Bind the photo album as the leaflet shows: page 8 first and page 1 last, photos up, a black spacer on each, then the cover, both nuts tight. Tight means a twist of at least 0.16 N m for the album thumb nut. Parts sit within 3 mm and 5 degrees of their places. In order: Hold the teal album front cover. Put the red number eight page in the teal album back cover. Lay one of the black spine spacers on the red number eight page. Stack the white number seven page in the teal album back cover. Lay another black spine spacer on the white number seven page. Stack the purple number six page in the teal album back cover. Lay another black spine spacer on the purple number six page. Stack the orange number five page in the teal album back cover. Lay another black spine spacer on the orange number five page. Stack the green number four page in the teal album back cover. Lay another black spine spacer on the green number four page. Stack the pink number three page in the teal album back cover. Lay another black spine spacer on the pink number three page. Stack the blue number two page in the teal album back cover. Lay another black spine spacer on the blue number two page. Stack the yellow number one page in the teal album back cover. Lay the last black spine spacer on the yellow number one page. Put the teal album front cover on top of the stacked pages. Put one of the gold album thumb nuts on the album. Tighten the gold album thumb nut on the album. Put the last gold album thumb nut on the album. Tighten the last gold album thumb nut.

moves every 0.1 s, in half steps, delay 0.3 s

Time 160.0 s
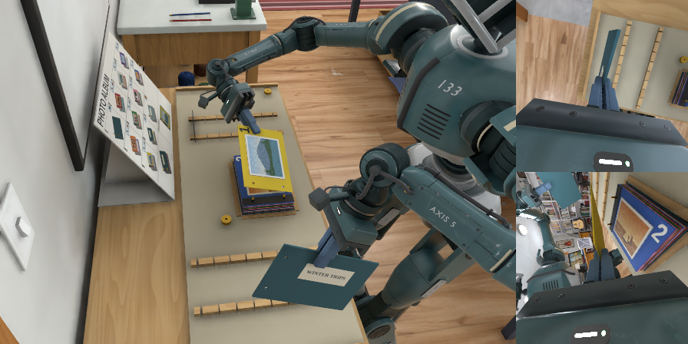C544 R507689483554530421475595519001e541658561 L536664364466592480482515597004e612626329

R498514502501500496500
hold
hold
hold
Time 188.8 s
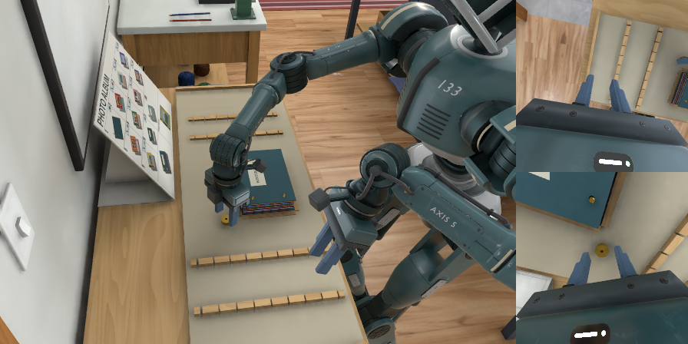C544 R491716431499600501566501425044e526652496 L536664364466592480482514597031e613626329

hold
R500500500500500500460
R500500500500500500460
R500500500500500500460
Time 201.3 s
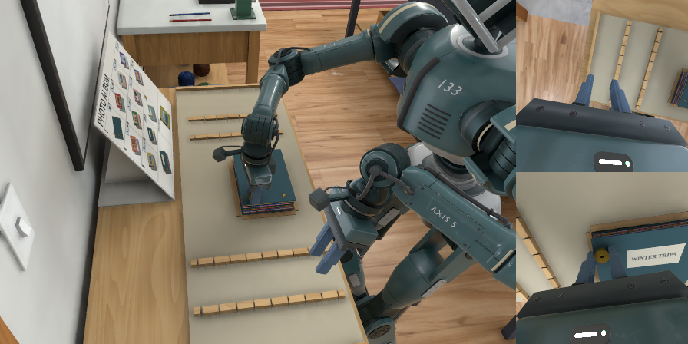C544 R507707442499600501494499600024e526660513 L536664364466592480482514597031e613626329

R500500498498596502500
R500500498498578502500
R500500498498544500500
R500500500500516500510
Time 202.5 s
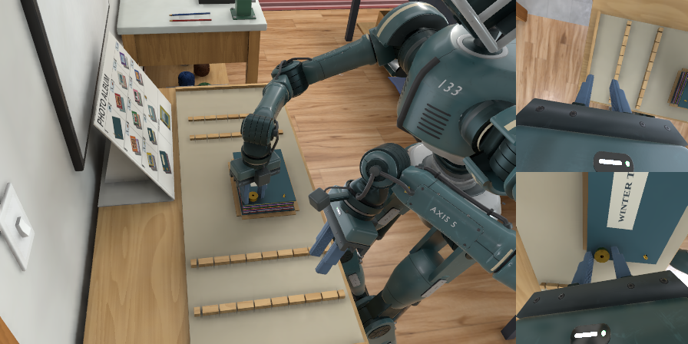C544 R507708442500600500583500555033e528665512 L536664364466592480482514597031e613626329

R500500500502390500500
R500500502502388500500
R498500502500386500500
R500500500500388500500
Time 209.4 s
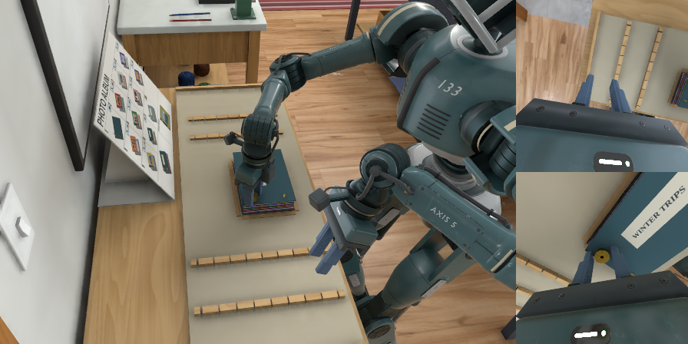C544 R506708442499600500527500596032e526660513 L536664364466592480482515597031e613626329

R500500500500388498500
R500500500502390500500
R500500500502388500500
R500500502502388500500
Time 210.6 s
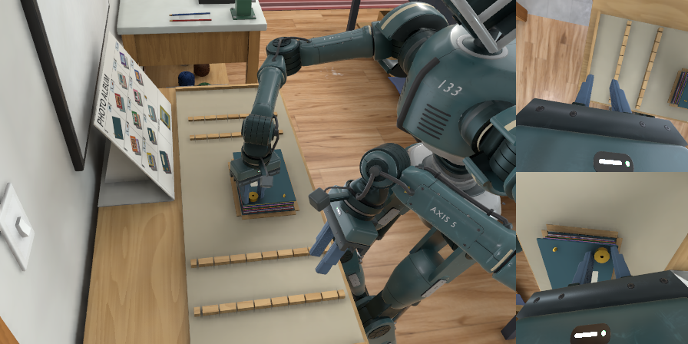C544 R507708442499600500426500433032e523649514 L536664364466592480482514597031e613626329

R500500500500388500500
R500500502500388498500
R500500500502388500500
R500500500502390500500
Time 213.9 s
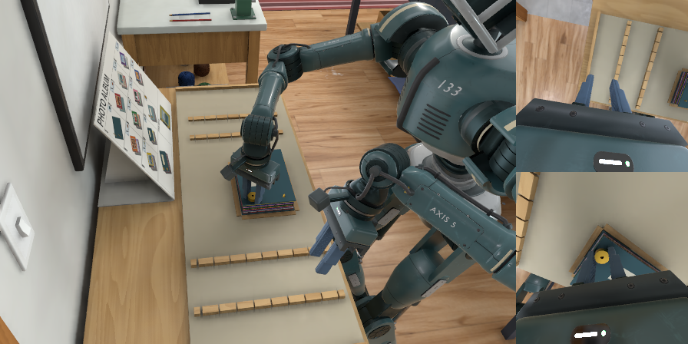C544 R506708442500600500428499569023e525656514 L536664364466592480482514597031e613626329

R502500500498612500500
R502500498498610500500
R502500498498612500500
R502500498498610500500
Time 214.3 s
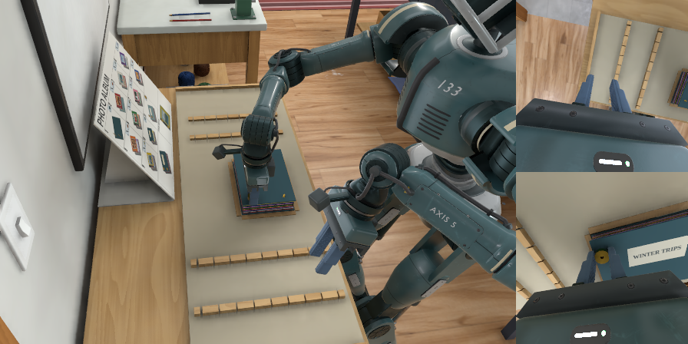C544 R506708442499600500506500600023e526659514 L536664364466592480482514597031e613626329

R500500498498596500500
R500500498498576502500
R500500498498546502500
R500500498498516500510
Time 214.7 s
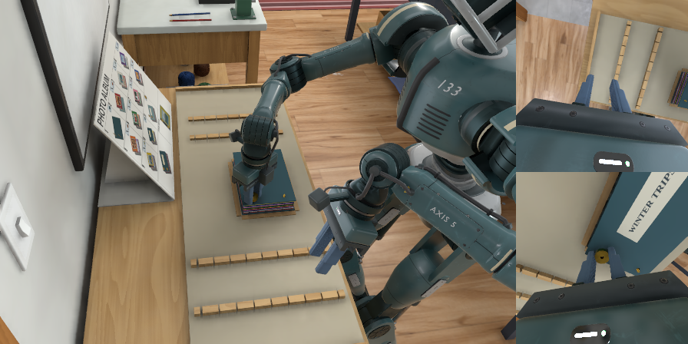C544 R506708442500600501576499566023e528663512 L536664364466592480482514597031e613626329

hold
hold
hold
R500500502500496502500
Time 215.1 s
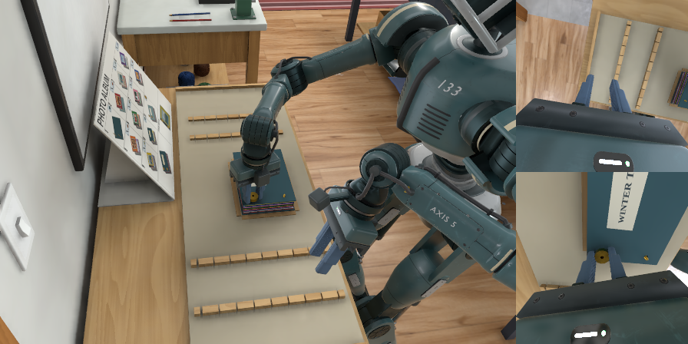C544 R507708442500600501587500549033e528664512 L536664364466592480482514597031e613626329

R500500500500478500500
R500500500500452500500
R500500500500422500500
R500500500502400500500
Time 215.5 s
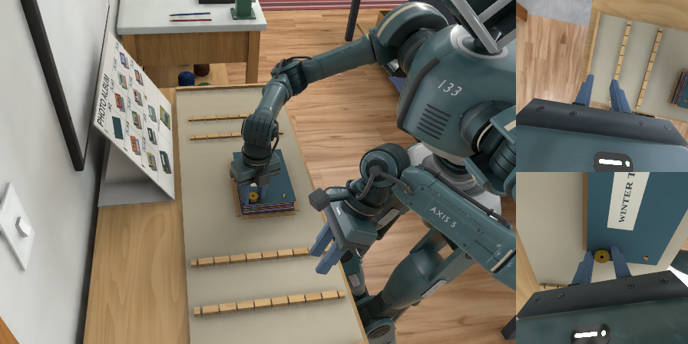C544 R507708442500600500583500555033e528664512 L536664364466592480482514597031e613626329

R500500502502390500500
R498500500500386500500
R500500500500388500500
R500498500502388500500
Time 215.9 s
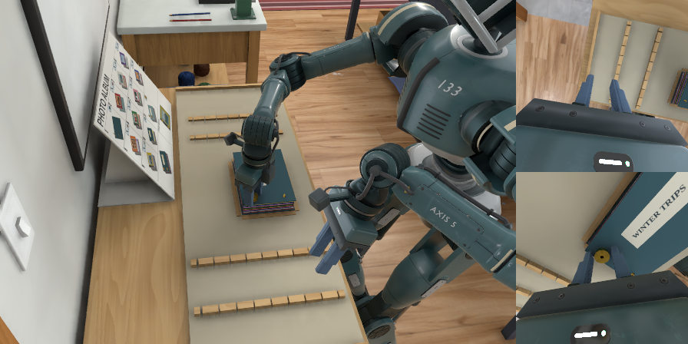C544 R507708442499600500527500596033e526660513 L536664364466592480482514597031e613626329

R500500500502388500500
R498500500502386500500
R500500502502388498500e498492502
R500500500500388498500
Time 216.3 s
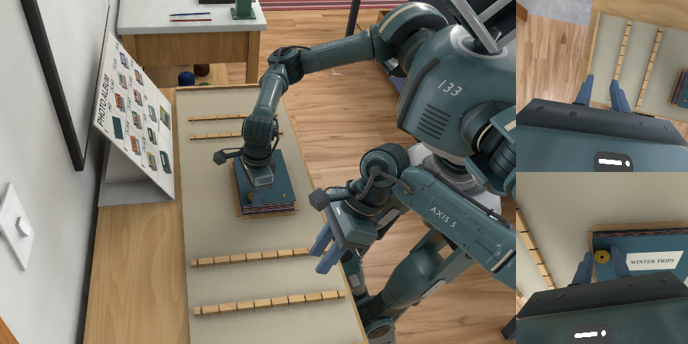C544 R506708442499600500445499583033e525656514 L536664364466592480482514597031e613626329

R500500500500388498500
R500500500502388500500
R500500500502388500500
R500500500500390500500
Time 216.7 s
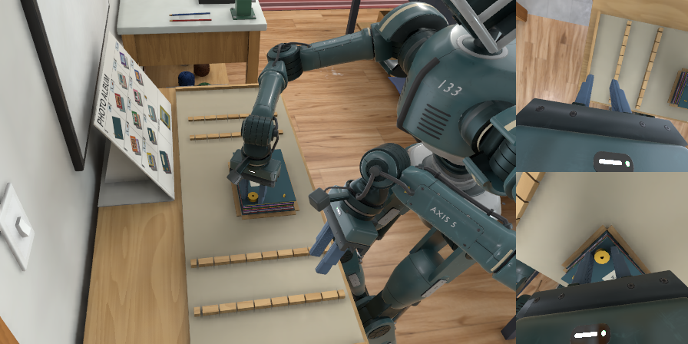C544 R506708442500600500401500513033e524653514 L536664364466592480482514597031e613626329

R500500502500388500500
R500500502502388498500
R500500500502388498500
R500500498502386500500
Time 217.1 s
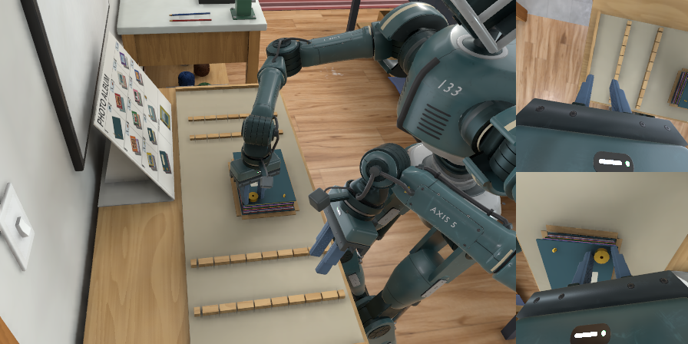C544 R506708442499600500425499433033e523650515 L536664364466592480482514597031e613626329

R500500500500388500500
R500500500500392498500
R500500500502416500500
R500500500502442500467
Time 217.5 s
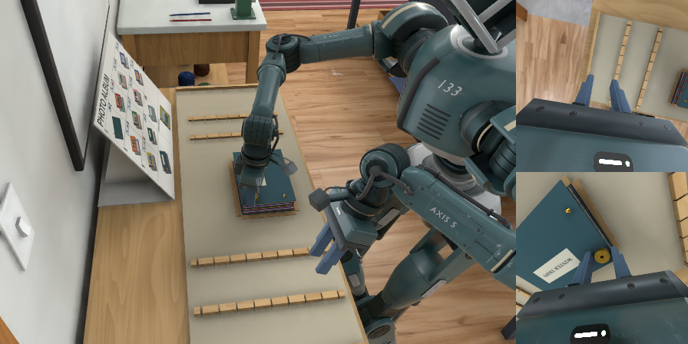C544 R507708442499600500503500400033e522647515 L536664364466592480482514597031e613626329

R500500500500470500500
R500500500500490500500
hold
hold
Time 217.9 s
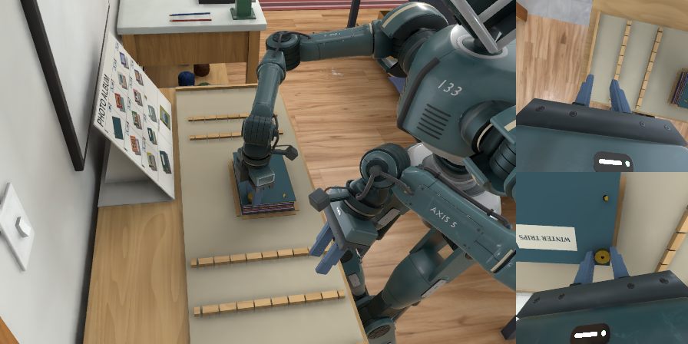C544 R507708442499600500548500412024e522646514 L536664364466592480482514597031e613626329

hold
R500500500500524500500
R500500500500552500500
R500500500500580500500
R500500500498600500500
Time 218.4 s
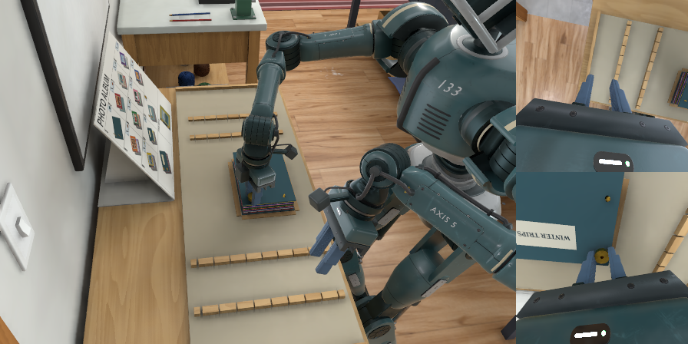C544 R507708442499600500542500409023e522646514 L536664364466592480482514597031e613626329

R500500500498608500500
R500500500498612502500
R500500500498614502500
R500500500498612502500
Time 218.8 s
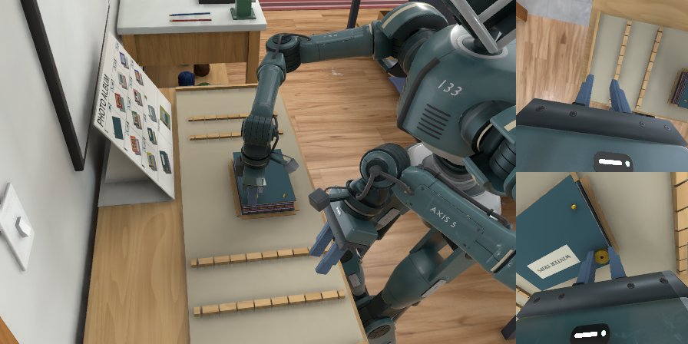C544 R506708442500600501473501404023e523648514 L536664364466592480482514597031e613626329

R500500500498612502500
R500500500498612502500
R500500500498612502500e506522501
R500500500498614502500
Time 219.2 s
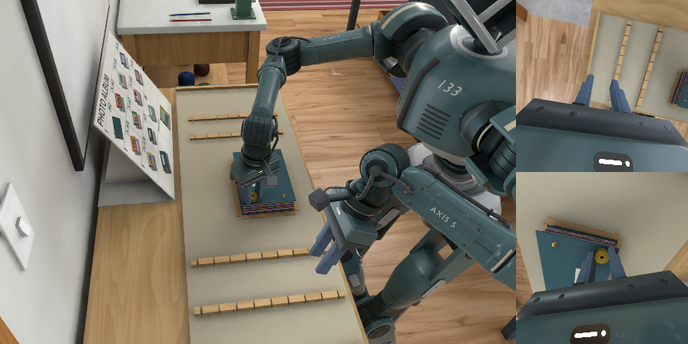C544 R507708442500600501409500458023e523650514 L536664364466592480482514597031e613626329

R500500500498614502500
R500500498498612502500
R500500498498612502500
R500500498498614502500
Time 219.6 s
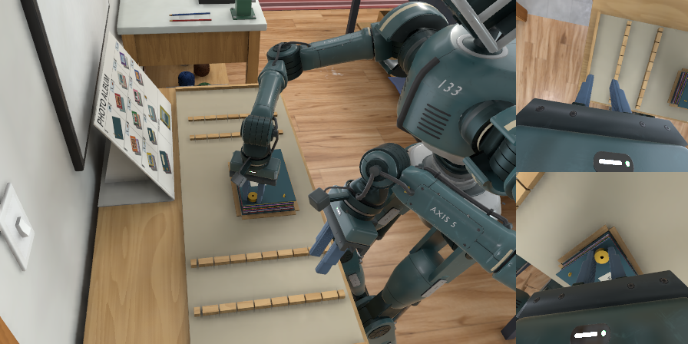C544 R507708442500600500409500542023e524654514 L536664364466592480482514597031e613626329

R500500500498614502500
R500500498498610500500
R500500498498602500500
R500500498498592500500
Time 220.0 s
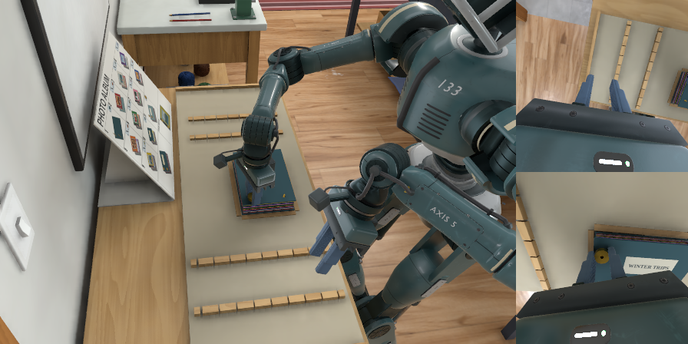C544 R507708442499600500473500596023e525658514 L536664364466592480482514597031e613626329

R500500498498572500500
R500498498498552500500
R500498498498544500500
R500498498498542502500
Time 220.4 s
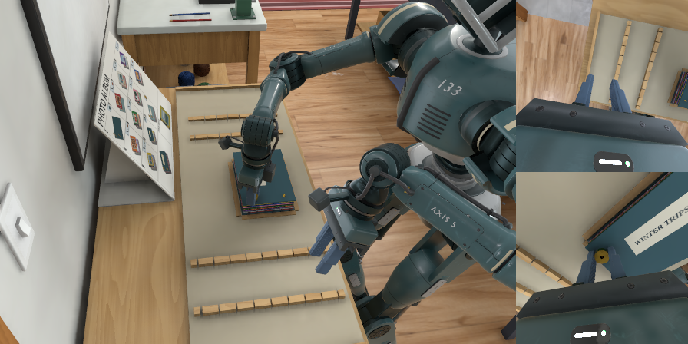C544 R507708442500600501540500592023e527661513 L536664364466592480482514597031e613626329

R500498498498542502500
R500498498498542500500
R500498498500536500500
R500498500500530500500
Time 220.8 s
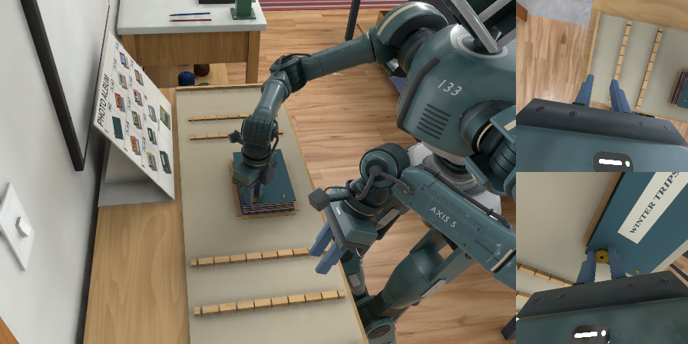C544 R506708442499600500567500574023e527663513 L536664364466592480482514597031e613626329

R500498500498520500500
hold
hold
hold
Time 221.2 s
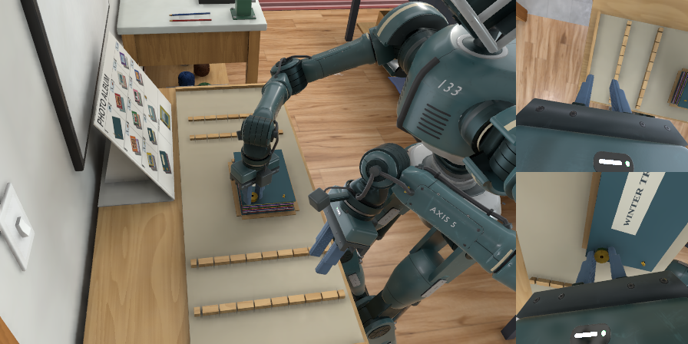C544 R506708442500600500581500559024e528664512 L536664364466592480482514597031e613626329

hold
hold
R502498500500502500512
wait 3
R498498502
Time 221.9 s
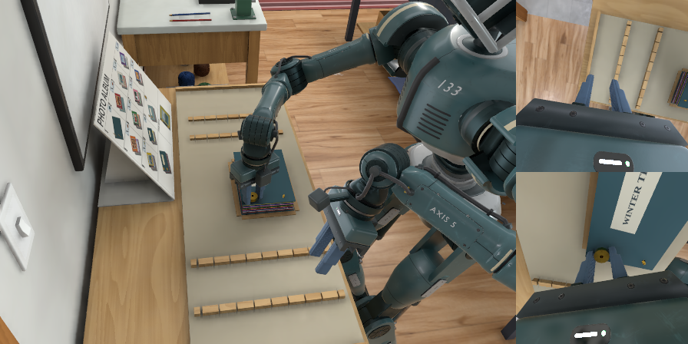C544 R507708442500600500581500559035e528664513 L536664364466592480482514597031e613626329

R500484502
R501468508500502500508
R501460534502508500500e489476533
R503464565502514500500e491474563
R507480594500520500500e504490591
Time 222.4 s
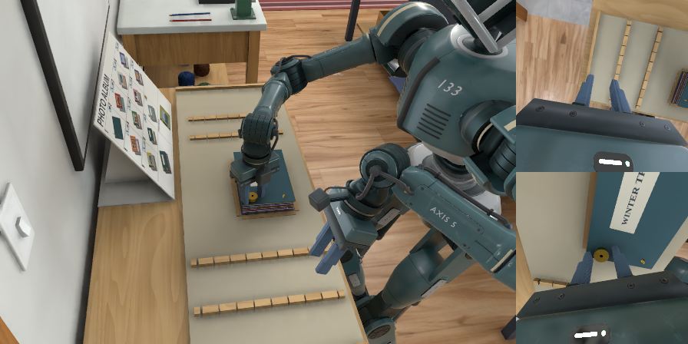C544 R507706442500600500581500558036e527662513 L536664364466592480482514597031e613626329

R509496614498526500500
R508502622500528498500
R507502626500528498500
R509502626500528498500
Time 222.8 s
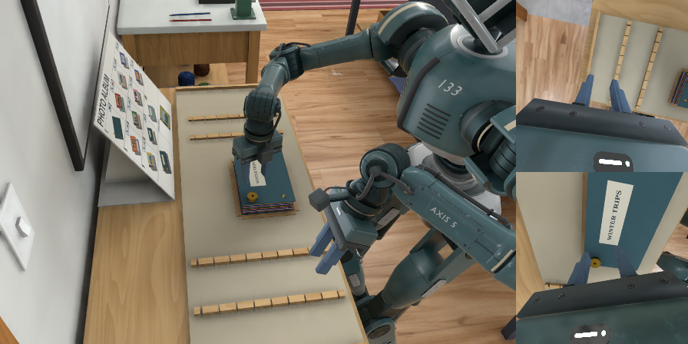C544 R508699459499600500588501547044e528660532 L536664364466592480482514597031e613626329

R509502626500528498500
R507502626500528500500
R507502624500528500500
R510502622500526498500
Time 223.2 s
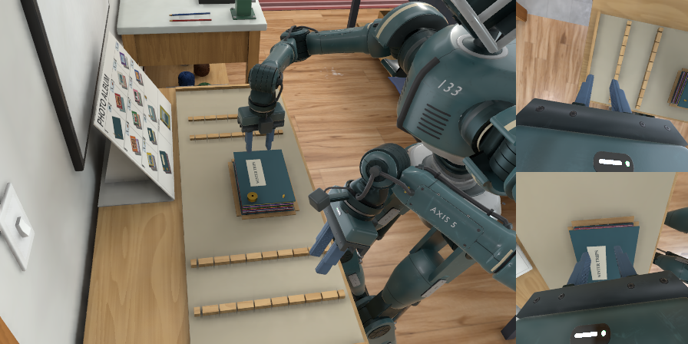C544 R510700487499600500596501527044e539658558 L536664364466592480482514597031e613626329

R509502624500526498500
R507502628500528500500
R507502626500528500500
R509502624500528498500
